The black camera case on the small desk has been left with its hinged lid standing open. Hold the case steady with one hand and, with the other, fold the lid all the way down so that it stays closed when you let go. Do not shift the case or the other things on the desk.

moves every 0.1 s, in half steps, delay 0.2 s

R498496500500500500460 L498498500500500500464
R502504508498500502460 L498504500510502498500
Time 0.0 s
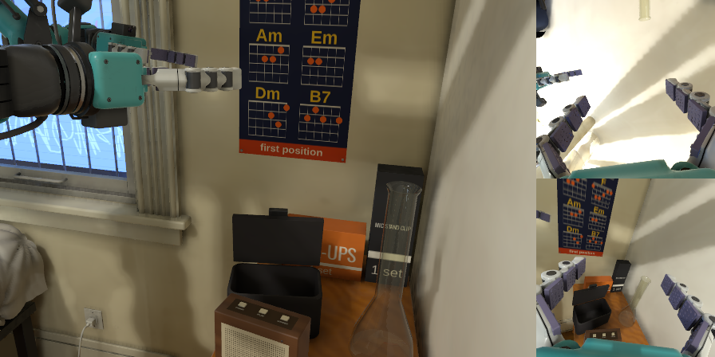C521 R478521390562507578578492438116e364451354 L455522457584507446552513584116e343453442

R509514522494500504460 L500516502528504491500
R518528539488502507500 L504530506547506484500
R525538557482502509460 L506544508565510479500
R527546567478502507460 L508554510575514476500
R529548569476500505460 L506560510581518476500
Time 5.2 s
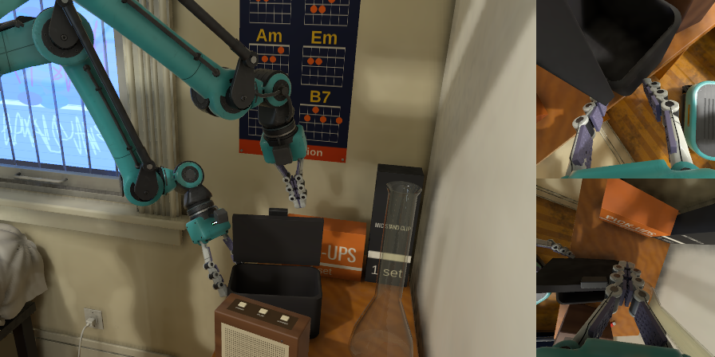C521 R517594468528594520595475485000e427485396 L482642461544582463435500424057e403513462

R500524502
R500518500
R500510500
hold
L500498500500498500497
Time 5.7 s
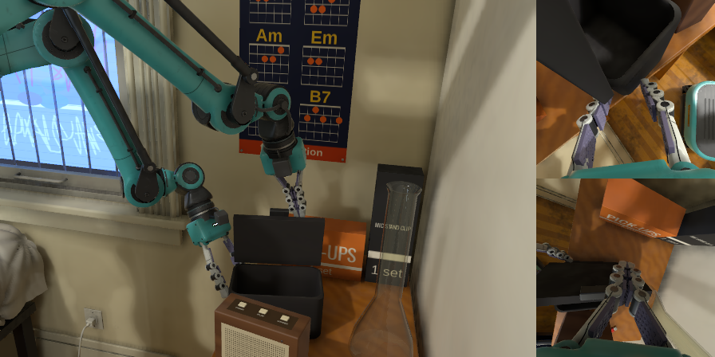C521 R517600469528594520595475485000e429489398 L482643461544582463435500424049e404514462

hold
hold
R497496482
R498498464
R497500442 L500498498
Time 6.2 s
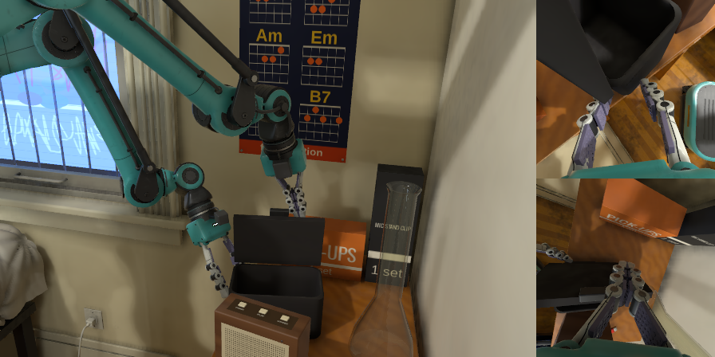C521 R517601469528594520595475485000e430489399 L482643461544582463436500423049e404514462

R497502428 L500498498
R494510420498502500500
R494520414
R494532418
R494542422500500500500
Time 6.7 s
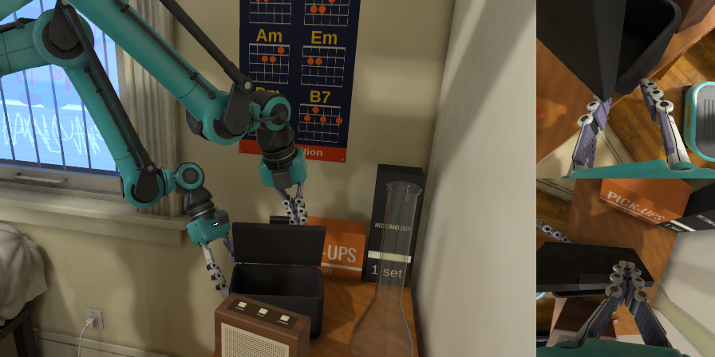C521 R516602455528594520595474484000e430485394 L482643461544582463436500423048e404514462

R495550434
R495552444
R496548458
R497542470
R497534482
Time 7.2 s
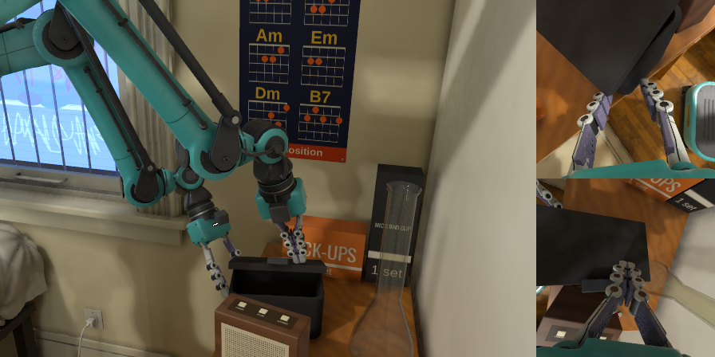C521 R516613440529594520595474484000e433486389 L482643461544582463436500423048e404514462

R497528488
R498520492
R498514494
R498508494
R500506496
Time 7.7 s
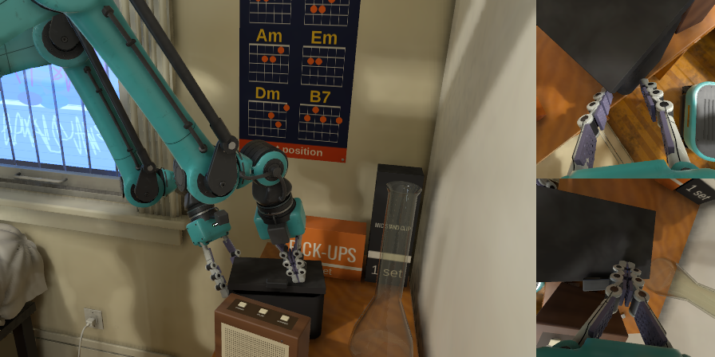C521 R515620437529594519595474484000e437490389 L482643461544582463436500423048e404514462

hold
R500500498
R498500498
hold
R498500500
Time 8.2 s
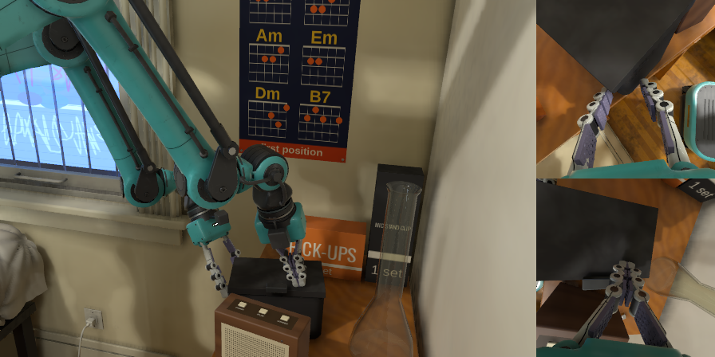C521 R515622436528594519595474484000e438491389 L482643461544582463436500423048e404514462

R498500500
R498502500
R498504498
hold
hold
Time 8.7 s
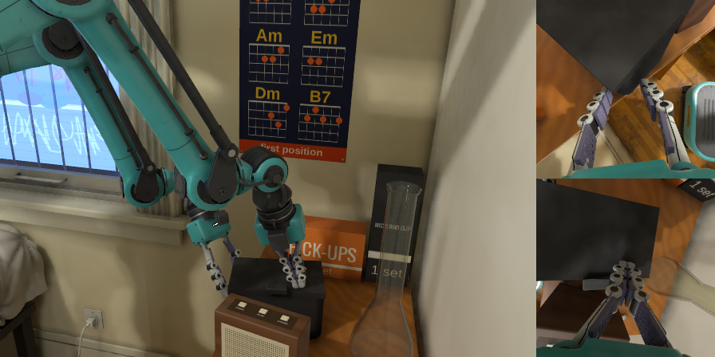C521 R515622436528594519595474484000e438492389 L482643461544582463436500423048e404514462

hold
R498486498 L500498498500500500532
R498468498
R496446498
R492430496500500500540 L498494500
R488420493500500500540 L492486504
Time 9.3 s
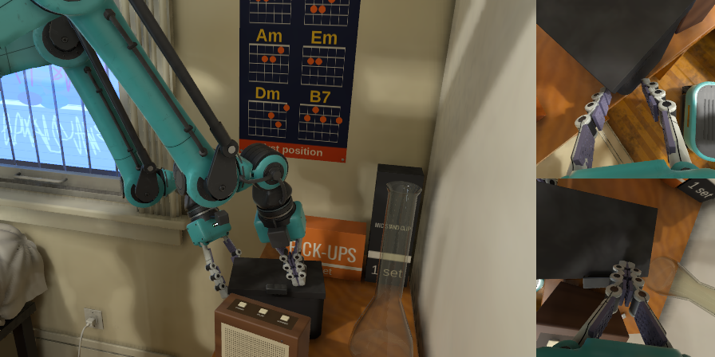C521 R515620436528594519595474484000e438491389 L483643461544582463436499423062e404514462

R486414491500500500540 L484474511
R484416491500500500540 L477458519
R484420491500500498540 L467442526
R484428491500500498539 L461430530
R484436491 L459426530
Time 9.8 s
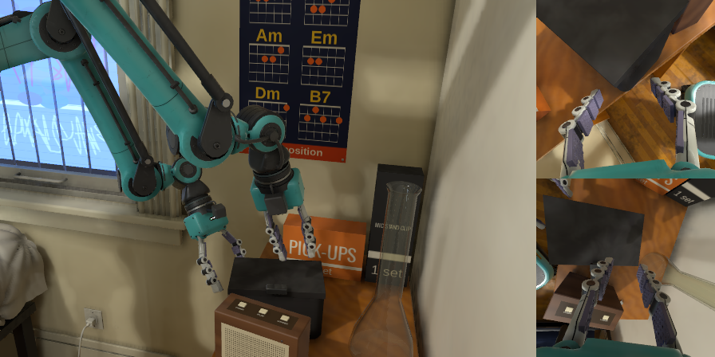C521 R513603435528594519595475484046e430479384 L480639463544582463436500423080e402511463

R486450493 L465432528
R490464494 L473446521
R494480496 L483466515
R498490498
hold
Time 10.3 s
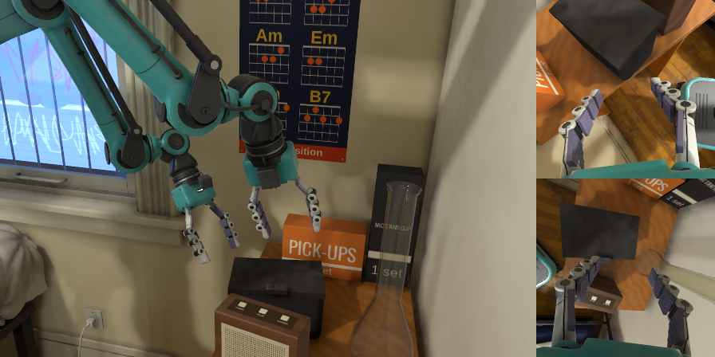C521 R510592433529594519595474484081e423471380 L473625469544582463436500423080e395498465

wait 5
R496496498
hold
hold
R498496500
hold
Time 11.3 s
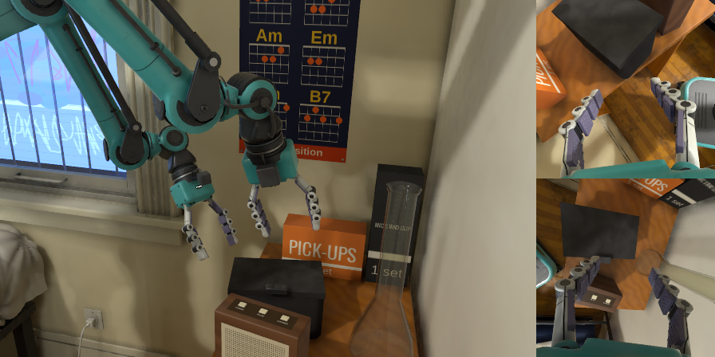C521 R510592433529594519595474484081e422470380 L472624470544582463436499423080e394496465

hold
hold
hold
hold
hold
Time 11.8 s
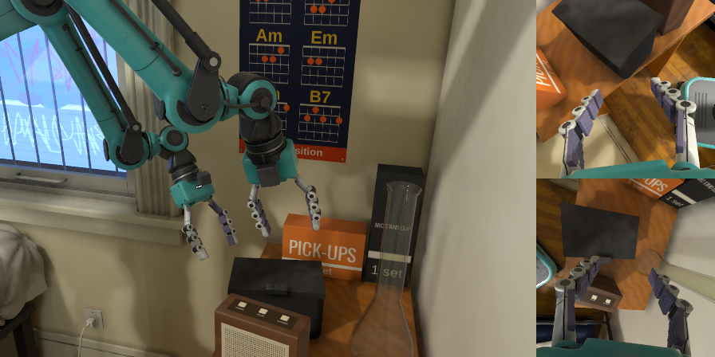C521 R510592433529594519595474484081e422470380 L472624470544582463436499423080e394496465

hold
hold
hold
hold
hold
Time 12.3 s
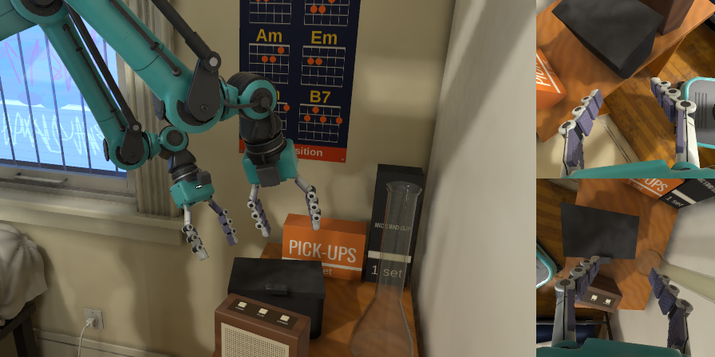C521 R510592433529594519595474484081e422470380 L472624469544582463436499423080e394496465

done
